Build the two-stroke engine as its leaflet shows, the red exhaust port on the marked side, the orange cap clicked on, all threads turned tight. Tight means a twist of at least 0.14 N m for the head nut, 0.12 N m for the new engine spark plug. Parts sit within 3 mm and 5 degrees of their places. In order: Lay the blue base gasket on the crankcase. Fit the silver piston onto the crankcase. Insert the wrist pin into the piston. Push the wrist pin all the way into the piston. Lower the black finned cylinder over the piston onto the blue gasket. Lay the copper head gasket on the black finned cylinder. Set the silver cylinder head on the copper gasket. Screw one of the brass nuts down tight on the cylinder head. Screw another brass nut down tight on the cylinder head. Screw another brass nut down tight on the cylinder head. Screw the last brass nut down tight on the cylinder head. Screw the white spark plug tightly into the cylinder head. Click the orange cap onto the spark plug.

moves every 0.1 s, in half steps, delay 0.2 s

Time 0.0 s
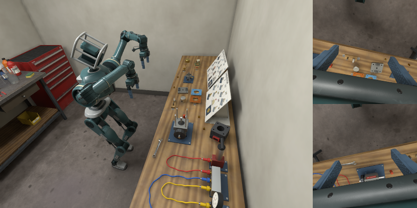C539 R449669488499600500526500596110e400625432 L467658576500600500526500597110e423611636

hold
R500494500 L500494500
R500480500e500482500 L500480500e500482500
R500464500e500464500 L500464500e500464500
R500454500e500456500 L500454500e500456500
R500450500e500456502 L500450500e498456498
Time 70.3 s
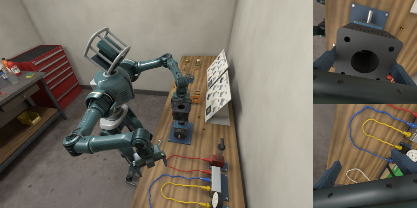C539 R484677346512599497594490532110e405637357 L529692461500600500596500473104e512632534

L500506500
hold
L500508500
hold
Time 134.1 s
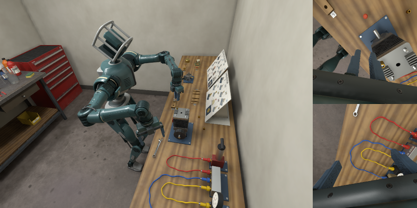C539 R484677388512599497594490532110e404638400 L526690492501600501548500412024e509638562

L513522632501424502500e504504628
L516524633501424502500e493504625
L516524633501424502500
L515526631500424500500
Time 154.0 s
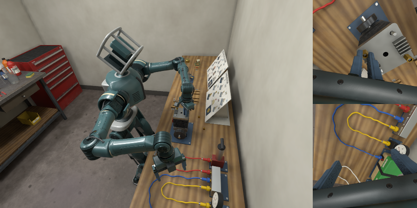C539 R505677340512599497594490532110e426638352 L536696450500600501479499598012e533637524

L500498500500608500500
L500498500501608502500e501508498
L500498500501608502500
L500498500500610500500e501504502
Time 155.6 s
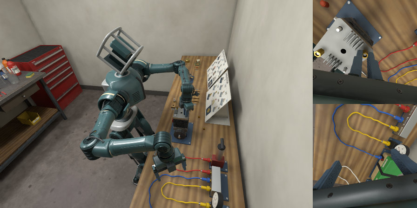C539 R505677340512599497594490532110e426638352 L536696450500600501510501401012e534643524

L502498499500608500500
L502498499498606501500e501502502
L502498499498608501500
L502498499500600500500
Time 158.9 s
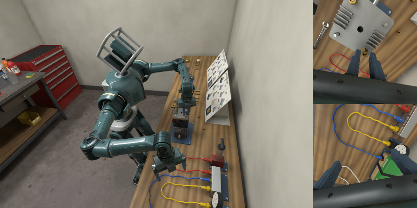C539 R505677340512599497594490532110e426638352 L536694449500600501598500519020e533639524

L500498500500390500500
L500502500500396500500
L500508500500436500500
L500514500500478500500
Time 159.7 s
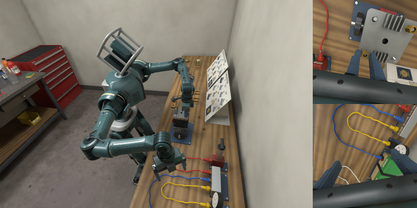C539 R505677340512599497594490532110e426638352 L536696449500600500524500597020e533638524

hold
L500500500
Le499492496
L502500499500508500500
L502500499500548500500
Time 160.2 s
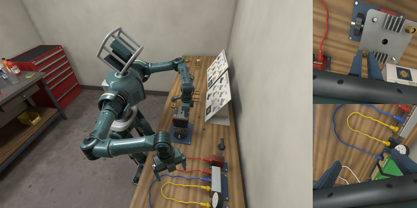C539 R505677340512599497594490532110e426638352 L536696450500600501524499597012e533638525

L502500499500588500500
L502500499500606500500e501506502
L502500499500612500500
L502500499500610500500
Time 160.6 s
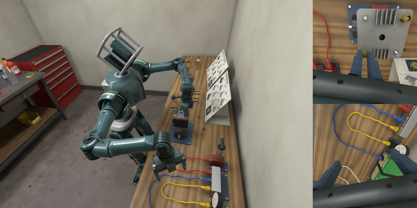C539 R505677340512599497594490532110e426638352 L536696450500600501555499583012e533638524

L502500499500610500500e501504502
L502500499500612500500
L502500499500610500500
L502500499500610500500
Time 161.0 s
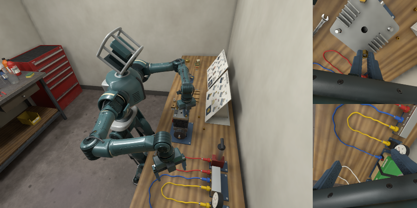C539 R505677340512599497594490532110e426638352 L536696450500600501599500515012e533640524

L502500499500612500500e501504502
L502500499500610500500
L502500499500610500500
L502500499501612502500e500504500
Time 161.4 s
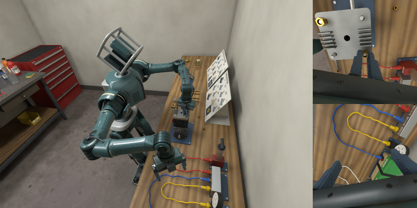C539 R505677340512599497594490532110e426638352 L536696450500600501577500437012e534641524

L502500499501612502500
L502500499500612500500
L502500499498610501500e501502502
L502500499498610501500
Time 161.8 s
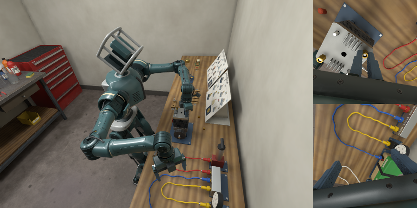C539 R505677340512599497594490532110e426638352 L536696450500600501495501400012e534643524

L502500499500610500500
L502500499500612500500e500502500
L502500499498602501500
L502498499500564500500
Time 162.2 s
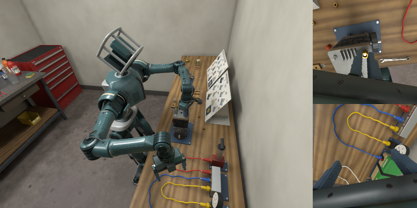C539 R505677340512599497594490532110e426638352 L536696450500600501430501429012e534644524

L502498499500524500500
hold
hold
L502498499500500500510
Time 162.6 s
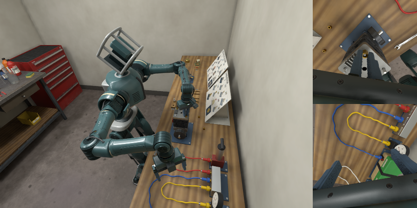C539 R505677340512599497594490532110e426638352 L536696450500600501404500472012e534644524

L502498499500500500508
hold
hold
hold
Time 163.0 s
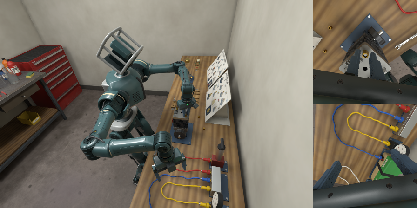C539 R505677340512599497594490532110e426638352 L536696449500600501404500472020e534644524

L498494501
L498488501500492500500
L500490500499452498500
L502496499499410498500e499492504
L500500500500392500500
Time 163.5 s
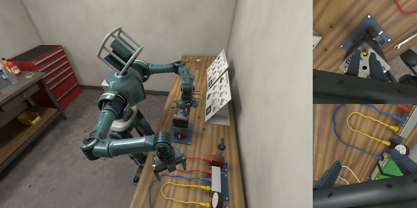C539 R505677340512599497594490532110e426638352 L536695450500600501405500470020e534644524

L500500500500388500500
L500500500500388500500e499490498
L500500500500390500500
L500500500500390500500
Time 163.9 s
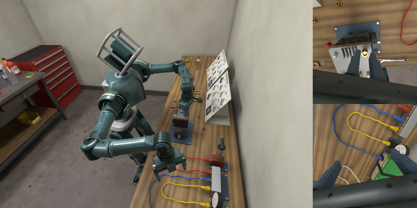C539 R505677340512599497594490532110e426638352 L536694450500600501450501413020e534643524

L500502500500388500500
L500500500500388500500e499488502
L500500500500390500500
L500498500502388499500
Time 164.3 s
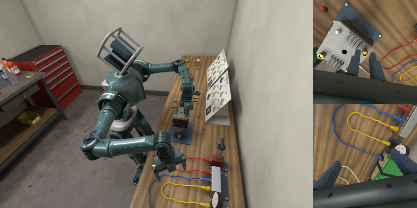C539 R505677340512599497594490532110e426638352 L536694450500600501531501405020e534642524

L500500500500388500500
L500500500500388500500e499490502
L500500500500388500500
L499500498500390500500
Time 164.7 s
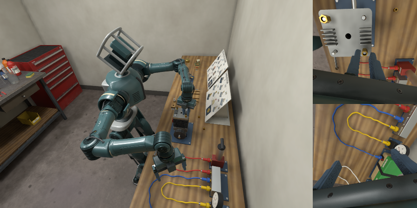C539 R505677340512599497594490532110e426638352 L536694449500600501591500459020e533640524

L500500500500388500500
L500500500502388499500e498486499
L500500500500388500500
L500500500500390500500
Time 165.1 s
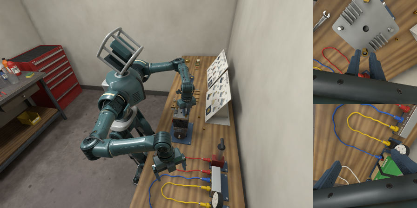C539 R505677340512599497594490532110e426638352 L536694449500600501586500550020e533637524

L500502500500398500500e498490501
L500508500500434500500
L498512501500476500500
L500510500
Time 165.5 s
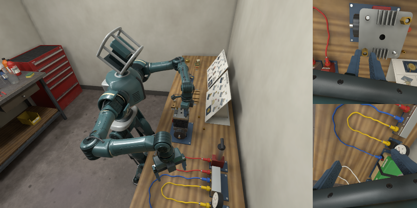C539 R505677340512599497594490532110e426638352 L536694449500600501533499594020e533636524

hold
hold
L500500500500500500480
hold
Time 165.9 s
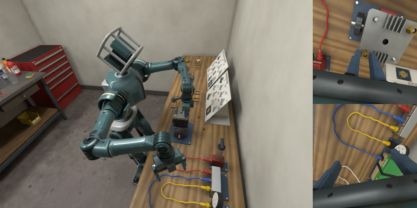C539 R505677340512599497594490532110e426638352 L536696449500600501523499597020e533636524

hold
hold
L500500500500508500500
L500500500500546500500
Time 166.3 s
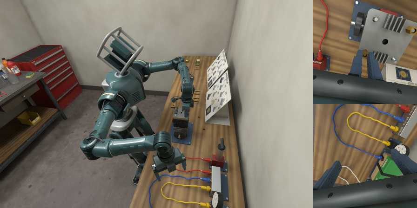C539 R505677340512599497594490532110e426638352 L536696450500600501523499597012e533636524

L500500500500586500500
L500500500500604500500e501504502
L500500500500606500500
L500500500500608500500
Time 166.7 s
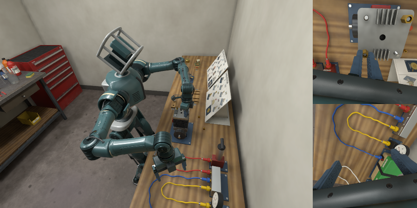C539 R505677340512599497594490532110e426638352 L536696449500600501561499579012e533638524

L500500500500608500500
L500500500500608500500e501504502
L501500502500608500500
L501500502500606500500
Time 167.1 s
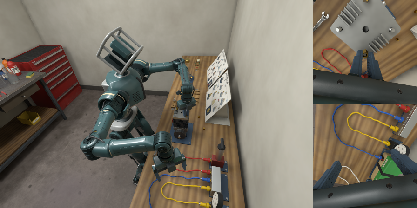C539 R505677340512599497594490532110e426638352 L536696449500600501598500520012e533640524

L502500501500608500500
L502500501500608500500e501504502
L502500501500608500500
L502500501500606500500
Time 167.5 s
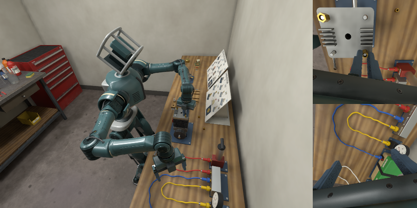C539 R505677340512599497594490532110e426638352 L536696449500600501576500435012e534641525

L502500499500608500500e500502500
L502500499500608500500
L502500499500606500500
L502500499500608500500e500502500
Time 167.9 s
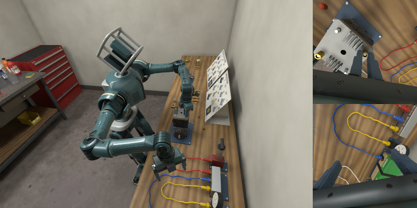C539 R505677340512599497594490532110e426638352 L536696450500600501515501401012e534642525

L502500499500608500500
L502500499500608500500
L502500499500602500500
L501500498498564501500e500498500
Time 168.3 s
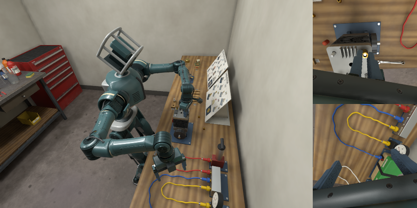C539 R505677340512599497594490532110e426638352 L536696450500600501440501420012e534643524

L502500499500526500500
hold
hold
L500500500500502500510
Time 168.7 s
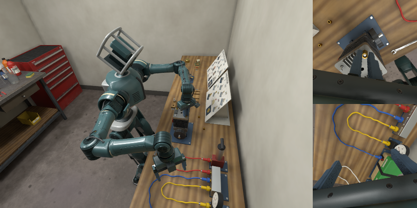C539 R505677340512599497594490532110e426638352 L536696449500600501410500457013e534643524

L500500500500502500507
hold
hold
hold
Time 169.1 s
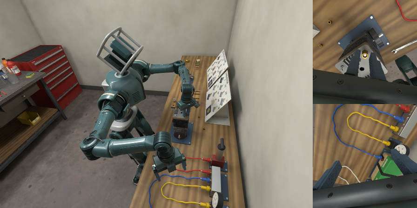C539 R505677340512599497594490532110e426638352 L536696450500600501409501458022e534643524

hold
L500490500
L502480501499496498500
L507466504499482498500
L514460506498464501512
L526464509498444501500
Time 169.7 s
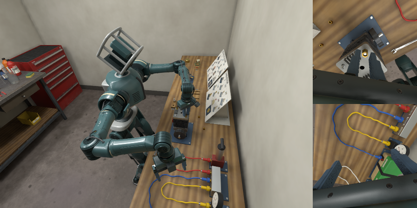C539 R505677340512599497594490532110e426638352 L537693450501600501410501456020e534641525

L535472513500426500500
L540486516500416500500e500488508
L542500515500410500500e500490508
L539510514500410500500e500496508
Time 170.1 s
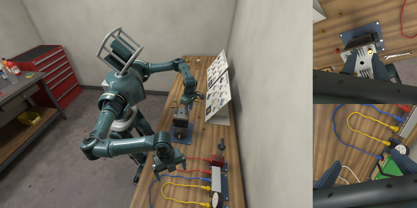C539 R505677340512599497594490532110e426638352 L541687452501600500433501425032e534639526

L540516516500410500500
L540522516500412500500
L542528515500410500500
L541534513500410500500e502514506
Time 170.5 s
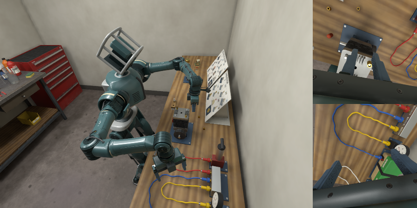C539 R505677340512599497594490532110e426638352 L550688455500600500495500400032e534638528

L542542515500408500500e502514501
L540552516500410500500e502518501
L540564516500410500500
L539578514500414500500
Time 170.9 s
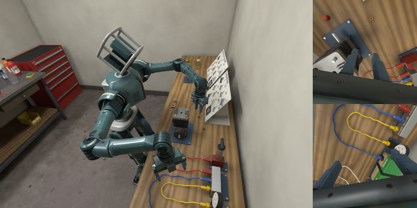C539 R505677340512599497594490532110e426638352 L559695458500600500559500419032e534642529

L537592512500416500500
L532606511500428500500
L526610509500442500500
L519602507499460498500e494548485
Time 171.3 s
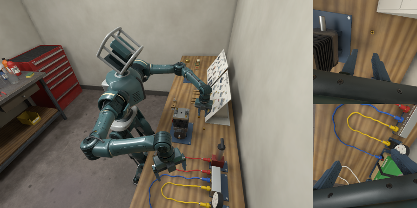C539 R505677340512599497594490532110e426638352 L568712461500600501596501472032e535650528

L511584503499478498500
L505558503500490500500
L501534502500496500500
L500514500
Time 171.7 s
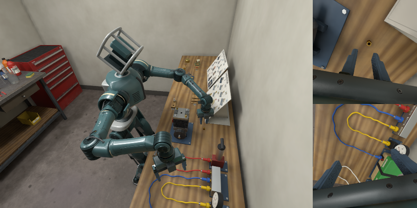C539 R505677340512599497594490532110e426638352 L572734463500600500600500504032e533661525

hold
hold
hold
L504502501
